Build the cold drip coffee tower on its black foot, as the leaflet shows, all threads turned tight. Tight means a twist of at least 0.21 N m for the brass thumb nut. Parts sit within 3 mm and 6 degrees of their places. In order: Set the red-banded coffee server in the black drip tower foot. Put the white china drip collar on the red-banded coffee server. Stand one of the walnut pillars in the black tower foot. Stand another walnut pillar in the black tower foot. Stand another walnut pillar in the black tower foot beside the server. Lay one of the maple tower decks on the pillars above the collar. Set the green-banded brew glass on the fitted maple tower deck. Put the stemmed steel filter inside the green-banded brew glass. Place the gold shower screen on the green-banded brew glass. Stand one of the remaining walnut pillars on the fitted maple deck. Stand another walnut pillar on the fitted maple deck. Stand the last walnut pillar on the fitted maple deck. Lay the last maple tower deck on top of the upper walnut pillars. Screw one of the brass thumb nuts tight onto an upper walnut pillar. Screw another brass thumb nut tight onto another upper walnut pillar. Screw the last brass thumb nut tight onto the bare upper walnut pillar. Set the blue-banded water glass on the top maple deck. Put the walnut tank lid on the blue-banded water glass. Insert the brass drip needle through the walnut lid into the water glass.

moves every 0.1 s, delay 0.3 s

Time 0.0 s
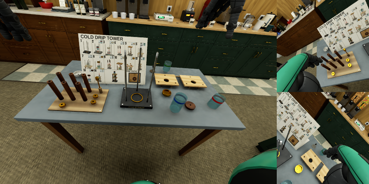C545 R559518342500600499470501596096t515488623i521606624m504606625r487607622l472604602e617505260 L442523299501600500529500404096t515512623i521394624m504394625r487393622l472396602e384508227 E483531

hold
R500497499 L500497499
R500492498e500492497 L500492499e500500505
R501485498501500500500e501483495 L501485498501500500500e501497507
R501479498e501474493 L501480498e502491505
R501476498e499469493 L500476497e503486503
R500473499e497467494 L500473498500500501500e505485504
R500474500e497470495 L500475500e505484504
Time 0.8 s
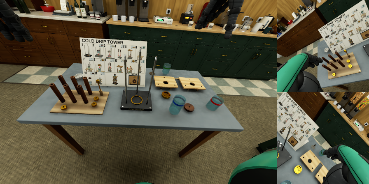C544 R559518343499600500470500595096t515488623i521606624m504606625r487607622l472604602e616506261 L441523300501600501529501404096t515512623i521394624m504394625r487393622l472396602e384512231 E483531

R499480501e499474495 L500480501e503485501
R500482501e500475495 L500482501e503485499
R500480500e499474495 L500480500e503484499
R500480499e499475496 L500481500e503485499
R500481500e499476496 L500481500e503485500
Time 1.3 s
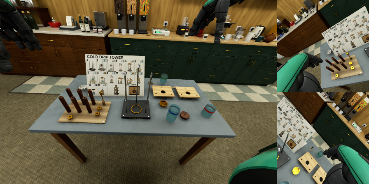C541 R556520350500600500470500595096t515488623i521606624m504606625r487607622l472604602e613504265 L439524306500600501529501404096t515512623i521394624m504394625r487393622l472396602e384518238 E483531

R500482501e499477497 L500482500e503485499
R499481501e499477497 L500482501e503485500
R499481500e499477497 L500481501e503485500
R500481500e499477497 L499481500e503485500
R500482500e499478498 L499482500e503487500
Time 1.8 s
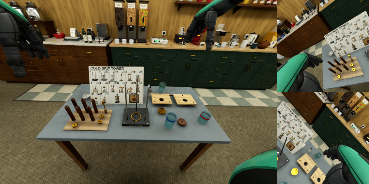C538 R555522355499600500470500595096t515488623i521606624m504606625r487607622l472604602e610503269 L437526311500600501529501404096t515512623i521394624m504394625r487393622l472396602e384523243 E483531

R500482501e499478498 L500482500e503487501
R500482501e499478499 L500482501e504487502
R500482501e499478499 L500482501499500500500e504487503
R499485501e500479499 L500485501e503489503
R499490501499500500500e501484500 L500491501e502494502
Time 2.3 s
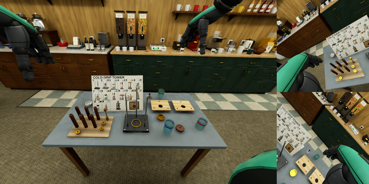C536 R553523360499600500470500595096t515488623i521606624m504606625r487607622l472604602e608503272 L436528316500600501529501404096t515512623i521394624m504394625r487393622l472396602e384527248 E483531

Re501493501 Le502501503
hold
hold
R500498500
hold
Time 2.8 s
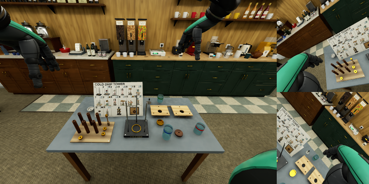C534 R552527363500600499470501595096t515488623i521606624m504606625r487607622l472604602e607502275 L435532319500600500530500404096t515512623i521394624m504394625r487393622l472396602e385532252 E483531

L500498499
B503500497
B509499491
B516498485
B523497479
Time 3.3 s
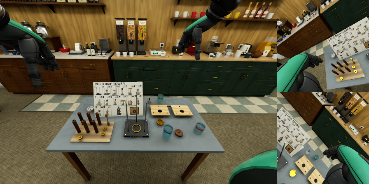C534 R552527363500600499470501595096t515488623i521606624m504606625r487607622l472604602e607502275 L435532319500600500530500404096t515512623i521394624m504394625r487393622l472396602e385532252 E483531

B528497473
B533496469
B536496466
B538495463
B538495462
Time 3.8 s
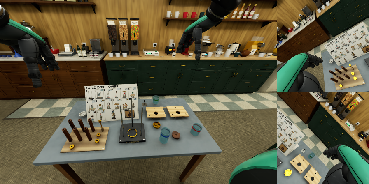C534 R552527363500600499470501595096t515488623i521606624m504606625r487607622l472604602e607502274 L435531319500600500530500404096t515512623i521394624m504394625r487393622l472396602e385532249 E483531

B538495463
B536495466
B533496469
B529497472
B523497477
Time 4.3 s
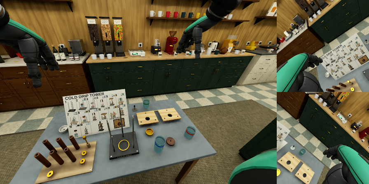C535 R552527363500600499470501595096t515488623i521606624m504606625r487607622l472604602e607502274 L435532319500600500530500404096t515512623i521394624m504394625r487393622l472396602e385532248 E483531

B517498483
B511499490
hold
hold
hold
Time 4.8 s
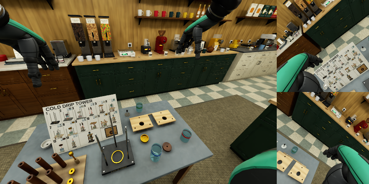C535 R552527363499600499470501595096t515488623i521606624m504606625r487607622l472604602e607502274 L435532319500600500530500404096t515512623i521394624m504394625r487393622l472396602e385532250 E483531

hold
hold
hold
hold
hold
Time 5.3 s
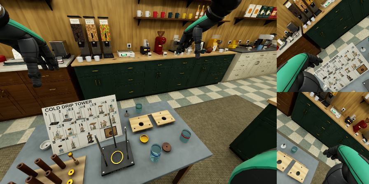C534 R552527363500600499470501595096t515488623i521606624m504606625r487607622l472604602e607502275 L435531319500600501530500404096t515512623i521394624m504394625r487393622l472396602e385532252 E483531

hold
E503502
E520514
E546532
E566545
